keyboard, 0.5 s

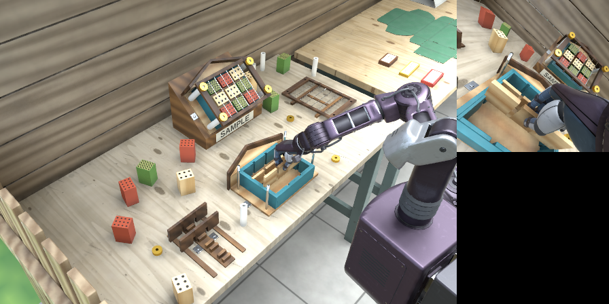R 167 985 1010, -2 100 -2, -69 0 72, 2, tips 12 31 104, 21 45 105, 3 46 105, -8 35 48, -17 32 45. Base. Camera 1076, 0 67 74, 100 0 0

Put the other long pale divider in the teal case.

> f21 x2
